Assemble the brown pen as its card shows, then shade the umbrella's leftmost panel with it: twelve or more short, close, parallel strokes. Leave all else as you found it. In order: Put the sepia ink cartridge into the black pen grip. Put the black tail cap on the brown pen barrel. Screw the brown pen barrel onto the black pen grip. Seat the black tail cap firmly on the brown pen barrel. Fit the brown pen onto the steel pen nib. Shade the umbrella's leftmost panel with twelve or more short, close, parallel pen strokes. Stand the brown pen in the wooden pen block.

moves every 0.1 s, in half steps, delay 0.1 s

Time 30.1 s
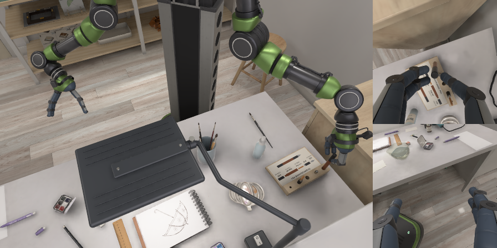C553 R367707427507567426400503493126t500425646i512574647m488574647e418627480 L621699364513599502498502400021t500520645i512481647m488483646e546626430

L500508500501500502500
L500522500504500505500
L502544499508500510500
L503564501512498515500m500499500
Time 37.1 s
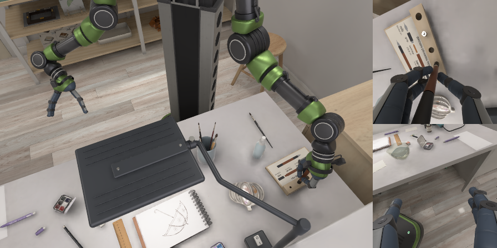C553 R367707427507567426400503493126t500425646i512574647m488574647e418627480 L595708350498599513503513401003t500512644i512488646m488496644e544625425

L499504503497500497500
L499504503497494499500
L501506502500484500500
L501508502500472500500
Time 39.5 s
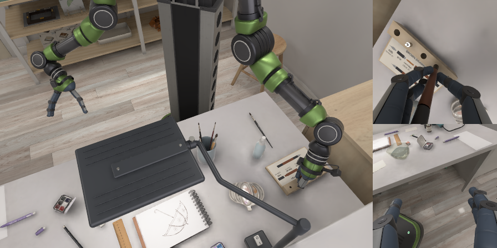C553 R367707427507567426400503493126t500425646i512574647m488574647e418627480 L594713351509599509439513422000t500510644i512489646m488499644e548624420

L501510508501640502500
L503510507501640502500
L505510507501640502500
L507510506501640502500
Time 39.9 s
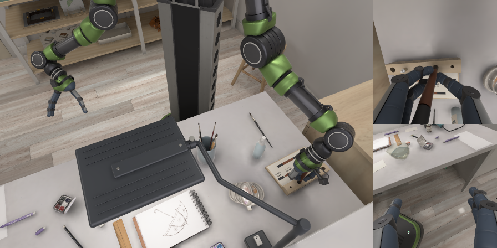C553 R367707427507567426400503493126t500425646i512574647m488574647e418627480 L595713352513599499401513493000t500510644i512489646m488499644e554621413

L506510504503640501500
L505510502502640499500
L504510500502640499500
L506510500502640499500
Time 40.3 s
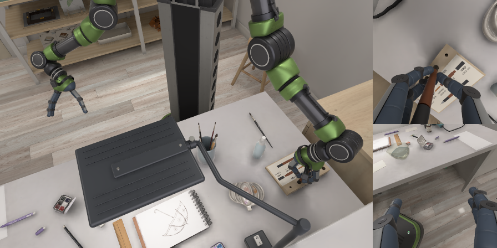C553 R367707427507567426400503493126t500425646i512574647m488574647e418627480 L596713352509599490428514568000t500510644i512489646m488499643e557618407

L506510498502640499500
L505510496502640499500
L502510495502640499500
L502510495502640499500
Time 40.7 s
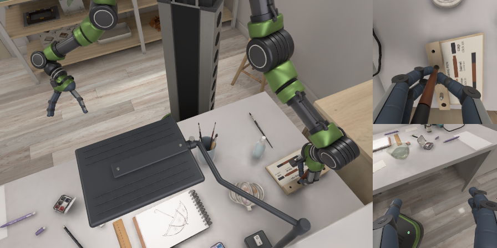C553 R367707427507567426400503493126t500425646i512574647m488574647e418627480 L597713351500599487501513599000t500511644i512490646m488499643e554618406

L500510494500640500500
L498510494500640500500
L496510495500640500500
L496510495499640498500
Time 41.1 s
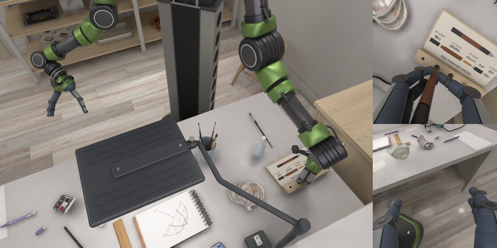C553 R367707427507567426400503493126t500425646i512574647m488574647e418627480 L597713350490599491574513566000t500511644i512490646m488499643e549621411

L494510496499640498500
L492510497499640498500
L491510499499638498500
L492510501499636498500
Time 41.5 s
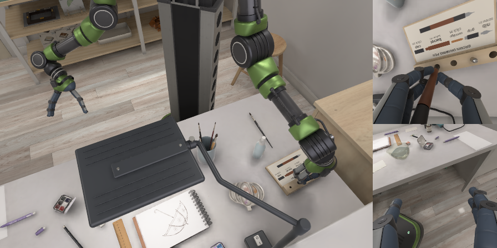C553 R367707427507567426400503493126t500425646i512574647m488574647e418627480 L596713349487599502599513491000t500511644i512490646m488499643e545624419

L493510503499624498500
L495510504497610499500
L495510504497576499500t500492497i500505498m500499501
L497510503498542501500
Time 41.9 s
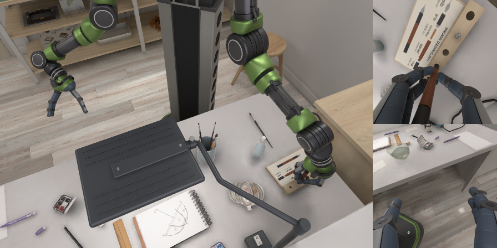C553 R367707427507567426400503493126t500425646i512574647m488574647e418627480 L595713349492599508572512432000t500511644i512489646m488499644e543625424

hold
hold
hold
hold
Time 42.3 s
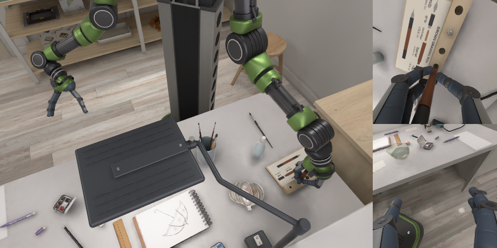C553 R367707427507567426400503493126t500425646i512574647m488574647e418627480 L595713349492599509567512427000t500510644i512489646m488498644e543625424

L497502503t500496499i500504499m500501500
L499496503501496502500t500499500i500501500m500501500
L503490501501474502500t500501500i500499500m500499500
L506488500501446502500t500502500i500497500m500497500
L506488500501414502500t500503499i500496499m500495500
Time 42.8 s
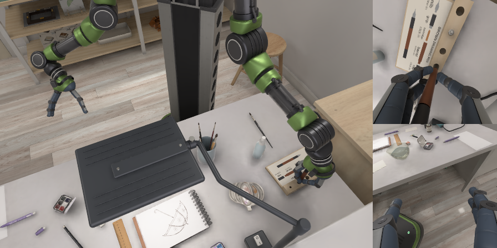C553 R367707427507567426400503493126t500425646i512574647m488574647e418627480 L595713349491599509573513433002t500512644i512487647m488498644e543625424

L507492502500390500500t500503499m500495500
L508496505499374498500t500503500i500497500
L508498505499370498500t500502501i500499500m500491501
L508498505499368498500t500502502m500491502
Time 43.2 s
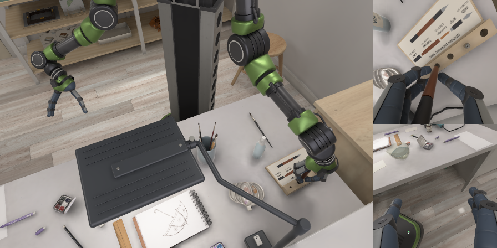C553 R367707427507567426400503493126t500425646i512574647m488574647e418627480 L596712350487599501599513490009t500515644i512484646m488493644e544624419

L505500507500368500500t500502501i500500501m500492502
L503500507500368500500
L501500508500368500500
L499498509503370501500m500498500
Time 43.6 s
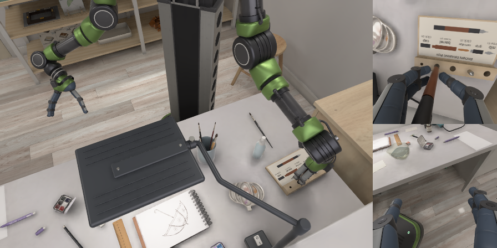C553 R367707427507567426400503493126t500425646i512574647m488574647e418627480 L597712350490599491576514563016t500517645i512484647m488485646e548622412

L499498509503370501500
L497500508503370501500m500499500
L497500508501370502500
L494500507501370502500
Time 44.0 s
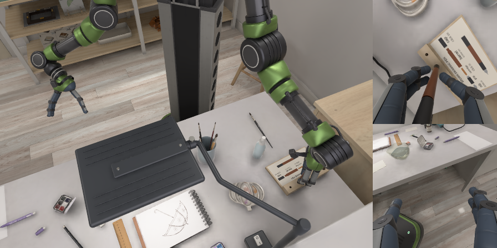C553 R367707427507567426400503493126t500425646i512574647m488574647e418627480 L596712351499599487509513599016t500517645i512484647m488484646e553619407

L494498507501368502500
L493498505501368502500
L493498505501368502500
L493500503501370502500
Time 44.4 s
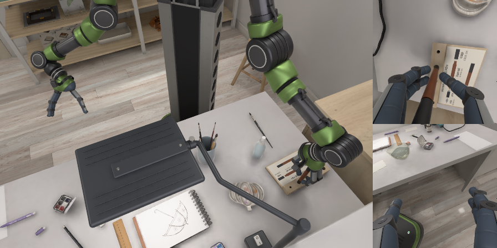C553 R367707427507567426400503493126t500425646i512574647m488574647e418627480 L596712352508599490437513576016t500517645i512484647m488484646e556618408

L494500500501370502500
L495500498501370502500
L495500498499368503500
L494500496498368501500
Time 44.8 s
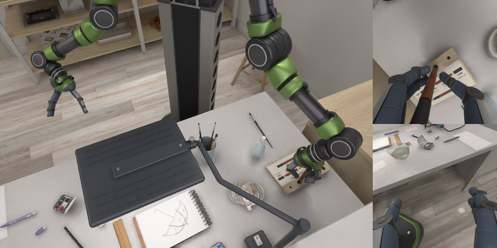C553 R367707427507567426400503493126t500425646i512574647m488574647e418627480 L595712351513599500401513500016t500517645i512484647m488484646e555620412

L496498495498370501500
L497498497500370500500
L499498496499370503500
L500500496498368501500
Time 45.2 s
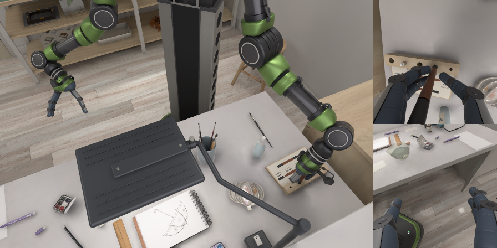C553 R367707427507567426400503493126t500425646i512574647m488574647e418627480 L594712351510599508423513437016t500517645i512484647m488484646e550623419

L502500495498368501500
L502500495498370501500
L503500497498372501500
L505502496498384501500
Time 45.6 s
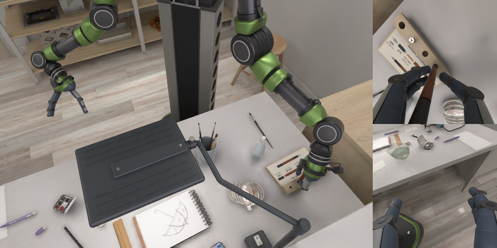C553 R367707427507567426400503493126t500425646i512574647m488574647e418627480 L594712350501599513490513401016t500517645i512484647m488484646e545625424

L505504496497400499500t500497500i500505499m500503500
L503504497497434499500t500496500i500506499m500504500
Li500503500
Lt500496500i500499500m500504500
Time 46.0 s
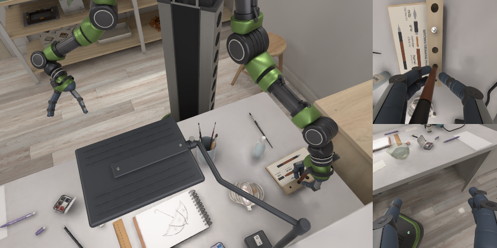C553 R367707427507567426400503493126t500425646i512574647m488574647e418627480 L595713349495599511542512410012t500514645i512486647m488486646e543625424

Lt500496500m500504500
Lt500496500i500500499m500504500
Lt500496500m500504500
Lt500496500i500501500m500504500
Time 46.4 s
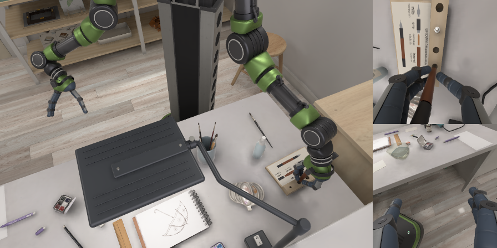C553 R367707427507567426400503493126t500425646i512574647m488574647e418627480 L595713349495599510545511411006t500510645i512484647m488490646e543625424

Lt500501500m500504500
Lt500499500m500500499
Lt500495498i500505498m500502499
L499502503501500502500t500490495i500508497m500505497
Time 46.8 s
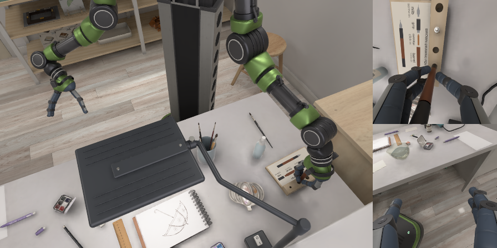C553 R367707427507567426400503493126t500425646i512574647m488574647e418627480 L595713349495599510545511411004t500510645i512484647m488493646e543625424

Lt500488494i500511496m500508497
L497506503
L497508503501504502500i500511496
L493512505501526502500
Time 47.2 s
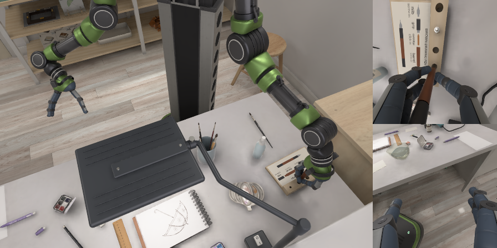C553 R367707427507567426400503493126t500425646i512574647m488574647e418627480 L595713349495599510545512411000t500507644i512485647m488498644e543625424

L492514507501554502500
L493514509500586500500
L493514509500608500500
L491514510501622502500
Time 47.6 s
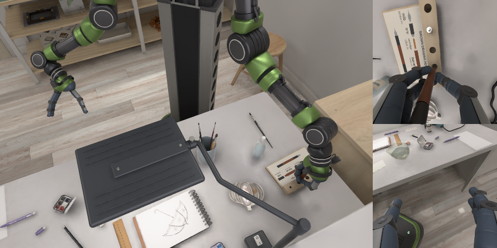C553 R367707427507567426400503493126t500425646i512574647m488574647e418627480 L595713349500599512504512401000t500507644i512485646m488499644e545625423

L492514512501630502500
L494512513501632502500
L496512512501634502500
L498512511501634502500
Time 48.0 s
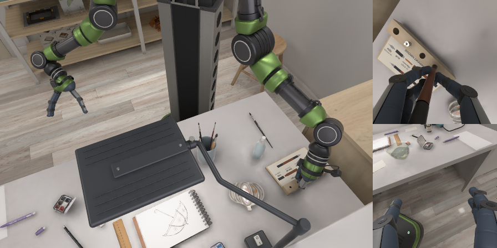C553 R366707427507567426400503493126t500425646i512574647m488574647e418627480 L594713350509599510442513420000t500507644i512486646m488499644e549623419

L500512511501634502500
L502512512501632502500
L504512509501632502500
L505512509503634501500
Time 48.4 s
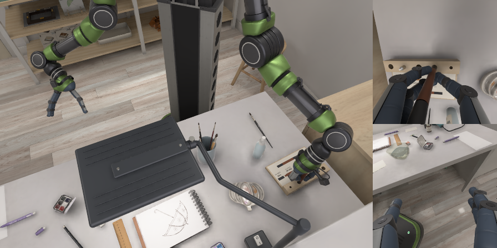C553 R366707427507567426400503493126t500425646i512574647m488574647e418627480 L594713351514599501402514484000t500507644i512486646m488499644e554621413

L507512506503634501500i500509497
L508512505503634501500
L508512503503632501500
L509512501503632501500
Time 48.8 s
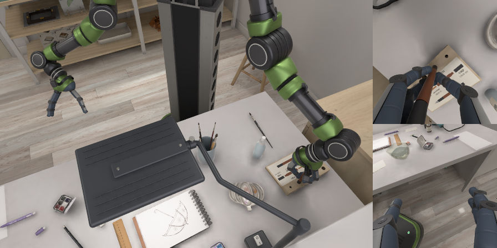C553 R366707427507567426400503493126t500425646i512574647m488574647e418627480 L595713352511599492420514558000t500507644i512486646m488499644e557618407

L508512499502634499500t500489495
L507512497500634500500
L505512496500634500500
L504512494500632500500
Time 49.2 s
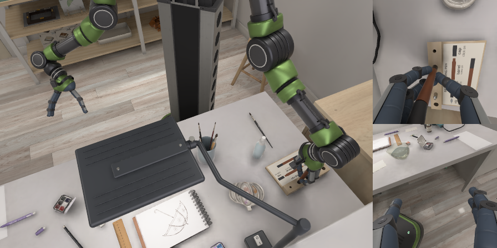C553 R367707427507567426400503493126t500425646i512574647m488574647e418627480 L596713352502599487484514598000t500508644i512486646m488499644e555618406

L502512493502634499500
L501512491500634500500
L499512492500634500500
L497512493500632500500
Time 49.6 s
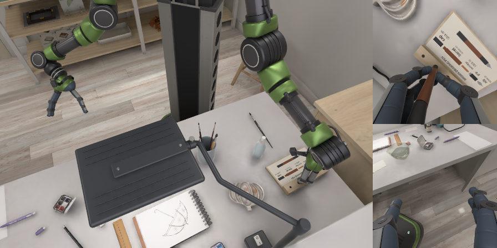C553 R367707427507567426400503493126t500425646i512574647m488574647e418627480 L597713351491599490566513574000t500508644i512486646m488499644e550621410

L495512493499632498500
L493512494499634498500
L492512497498634501500
L490512497498634501500
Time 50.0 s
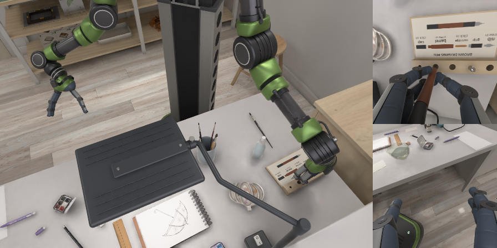C553 R367707427507567426400503493126t500425646i512574647m488574647e418627480 L597713350488599498598512516000t500508644i512486646m488499644e546623417

L491512499498630501500
L490512502497620499500
L492512501497604499500
L494512502497570499500
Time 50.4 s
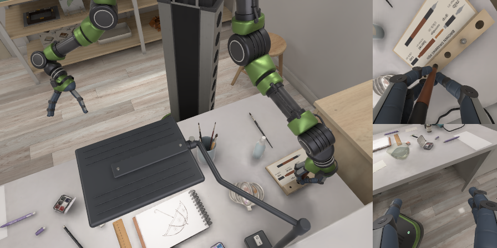C553 R367707427507567426400503493126t500425646i512574647m488574647e418627480 L596713349490599507582512445000t500508644i512486646m488499644e543625422

L495512504498536501500
hold
L496512506501504502500
hold
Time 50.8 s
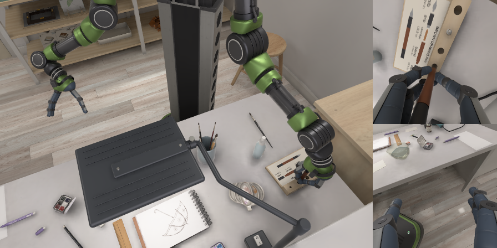C553 R367707427507567426400503493126t500425646i512574647m488574647e418627480 L596713349492599508568511427000t500507644i512485646m488499644e543625423

Lt500490496i500510496
L497508503t500495498i500506498m500501499
L497500503t500499500i500501500m500501500
L499494503501488504500t500501500i500499500m500498500
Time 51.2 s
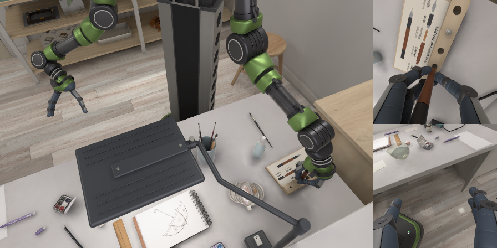C553 R367707427507567426400503493126t500425646i512574647m488574647e418627480 L596713349492599508568511427000t500507644i512485646m488499644e543625424

L500488504501464502500t500502500i500497500m500497500
L501488504501434502500t500503499i500496499m500495500
L504490505501404502500t500506500i500495500m500490501
L506494504500384500500t500508500m500489502
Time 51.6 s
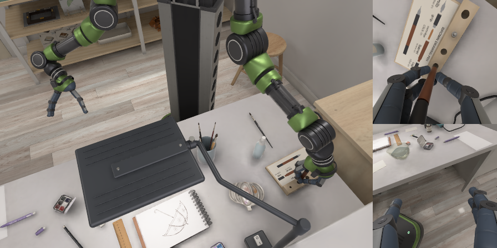C553 R367707427507567426400503493126t500425646i512574647m488574647e418627480 L595712349489599507583513446004t500510644i512482646m488496644e543625423

L508498505500372500500t500506501i500499500m500490502
L507500506500368500500i500503500
L507500506500368500500i500504500m500496501
L505500507500368500500
